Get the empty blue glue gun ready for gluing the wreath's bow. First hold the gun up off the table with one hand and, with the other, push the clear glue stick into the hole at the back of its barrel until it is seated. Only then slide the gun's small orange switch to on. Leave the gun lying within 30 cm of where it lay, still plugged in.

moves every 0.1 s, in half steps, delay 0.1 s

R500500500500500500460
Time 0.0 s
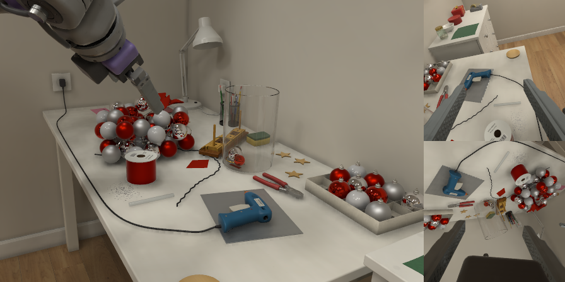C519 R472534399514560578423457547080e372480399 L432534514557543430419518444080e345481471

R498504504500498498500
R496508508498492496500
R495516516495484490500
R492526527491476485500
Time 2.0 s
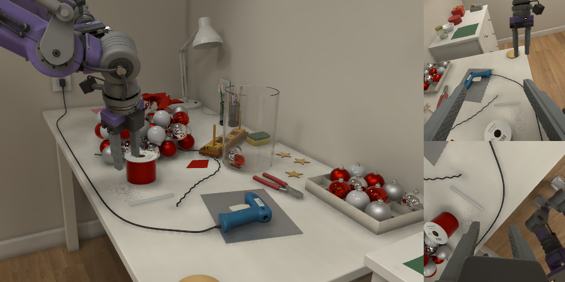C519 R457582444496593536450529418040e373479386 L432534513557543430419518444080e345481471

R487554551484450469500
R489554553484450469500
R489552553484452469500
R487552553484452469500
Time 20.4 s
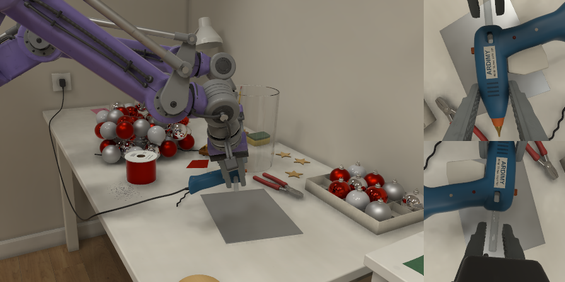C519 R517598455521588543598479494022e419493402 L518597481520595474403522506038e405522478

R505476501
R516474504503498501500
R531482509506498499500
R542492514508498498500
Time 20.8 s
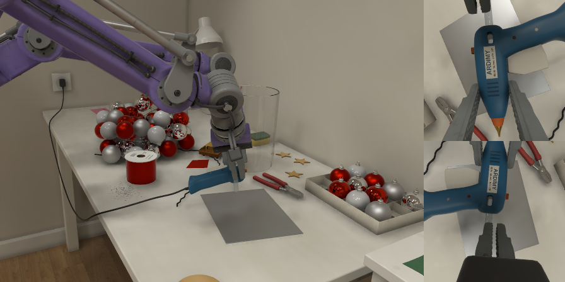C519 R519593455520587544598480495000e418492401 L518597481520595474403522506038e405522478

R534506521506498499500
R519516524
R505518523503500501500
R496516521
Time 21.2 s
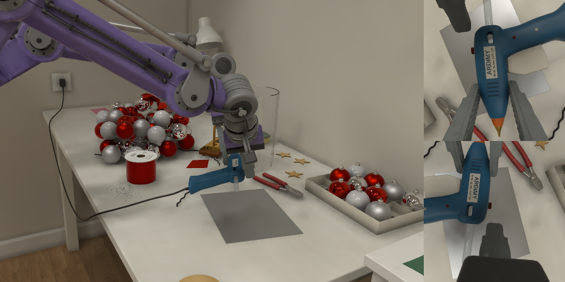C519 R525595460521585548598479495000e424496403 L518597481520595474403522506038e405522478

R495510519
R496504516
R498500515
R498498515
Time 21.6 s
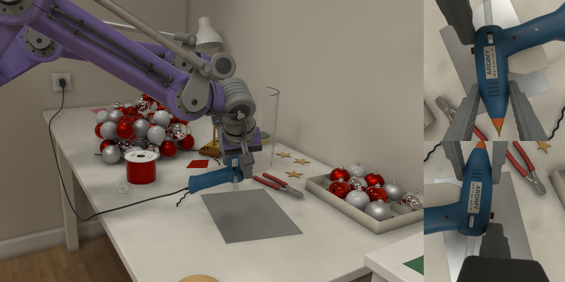C519 R525597464521585548598479495000e425498404 L518597482520595475403522507038e405522478

R498498515
R499498514
R500500512
R499500510
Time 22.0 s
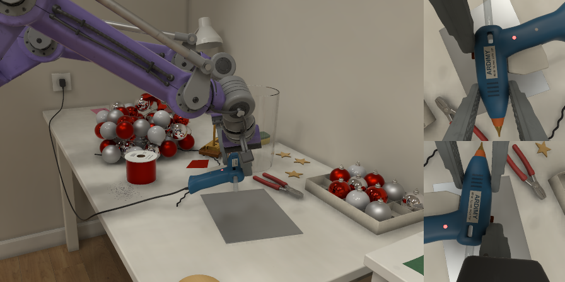C519 R525596467521585548598479495000e425498405 L518597482520595475403522506038e405522478

hold
hold
hold
R500494500
R503488493500500500540
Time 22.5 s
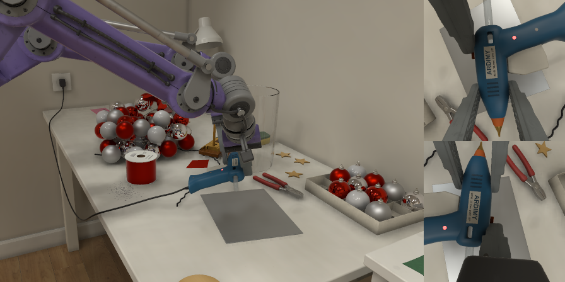C519 R525596467521585548598479495000e425498406 L518596482520595475403522506038e404522479

R506474480500500500540 L501506495497496502500
R510462463502500499540 L502514496496492505500
R510450447502500499540 L507520496495484508500
R507438435501500502540 L512528497496472509500
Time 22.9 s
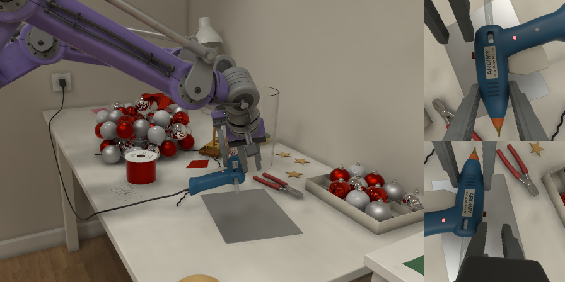C519 R527590461521585548598478495028e424497404 L518598481518594472402520503038e405523479

R508436432 L512534493493468511500
R507444439 L511534491491468512500
R506458456 L512536493491470512500
R504474472 L512536493490470511500
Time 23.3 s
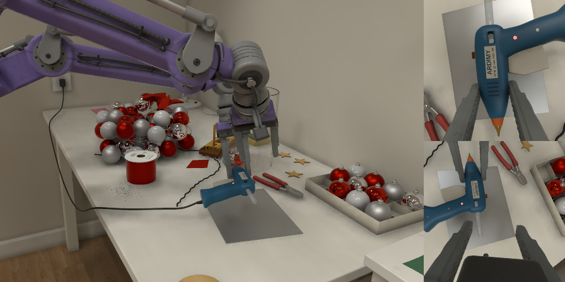C519 R528577448521585548598479495060e419492398 L521606479517595472403511478038e409530478

R501488486 L513536490490468511500
L511534491493470511500
L509532492494476509500
L509532495494482506500
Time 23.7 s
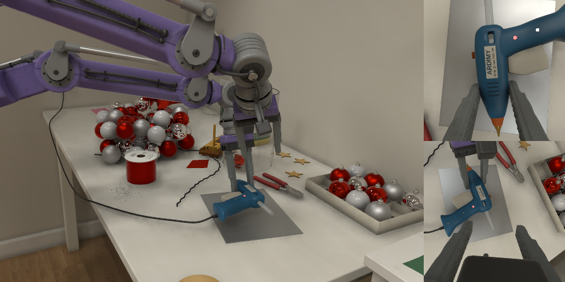C519 R529574445521585548598479495060e418491397 L524614477516594471410501456038e412539478

L505528497496488505500
L501522497
L499516498
R500500500 L500510500
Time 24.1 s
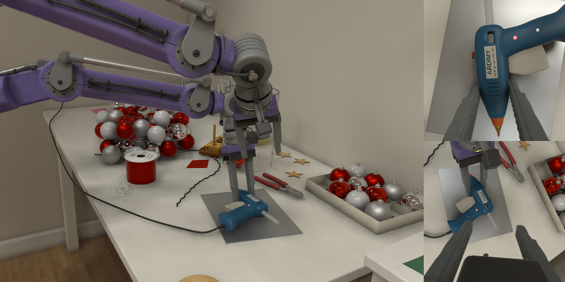C519 R529575445521585548598479495060e418491397 L525621477515594470414498449038e414544478

hold
hold
L500502500500500500526
hold
hold
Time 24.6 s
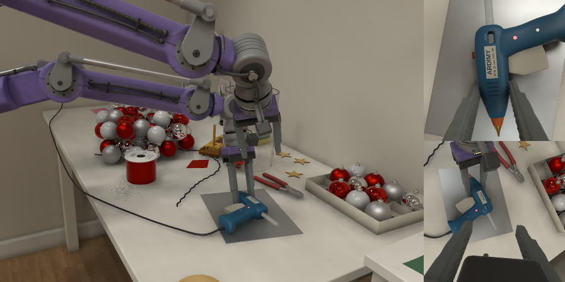C519 R529575445521585548598479495060e418491397 L525621477515594471414498450038e414544478

hold
hold
L500500500
L501496502
L498488504
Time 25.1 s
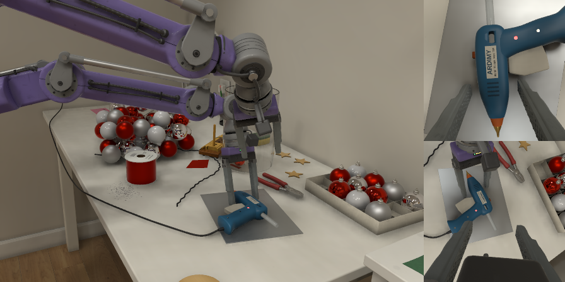C519 R529575445521585548598479495060e418491397 L525622477515594470414498449064e414545478

L495474508
L491456512
L486442516
L480434517
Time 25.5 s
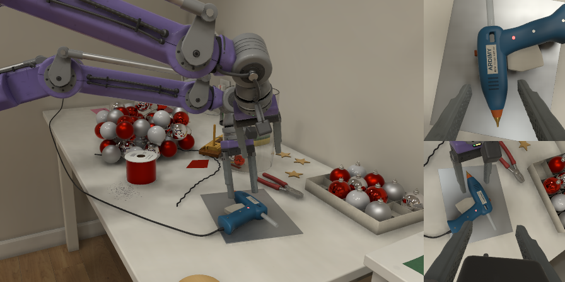C519 R529575445521585548598479495060e418491397 L524616479515594470414498449064e413541479

L475432517
L473432514
L476444510
L484464508
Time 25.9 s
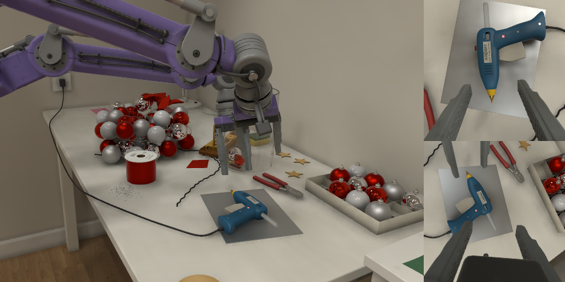C519 R529575445521585548598479495060e418491397 L519601482515594470414498449064e408528480

L493482504
L498492501
hold
hold
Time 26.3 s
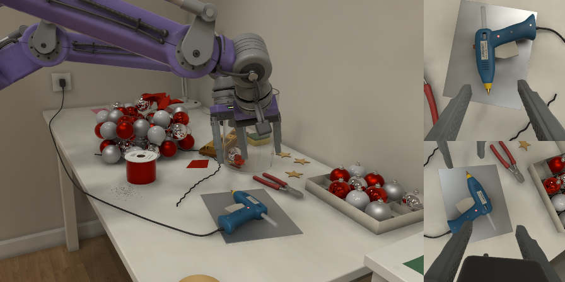C519 R529575445521585548598479495060e418491397 L516595483515594470414498449064e406524480

hold
L500502500
hold
hold
hold
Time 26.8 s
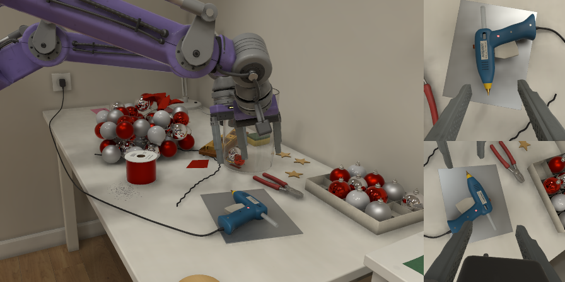C519 R529575445521585548598479495060e418491397 L516596483515594470414498449064e406524480

hold
hold
hold
hold
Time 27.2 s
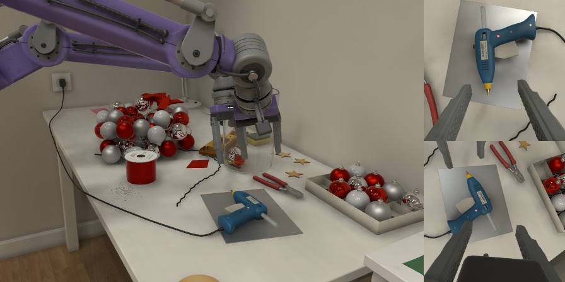C519 R529575445521585548598479495060e418491397 L516596483515594470414498449064e406524480

hold
hold
hold
hold
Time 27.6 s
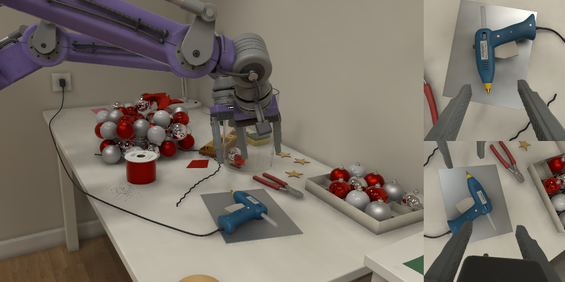C519 R529575445521585548598479495060e418491397 L516596483515594470414498449064e406524480

done
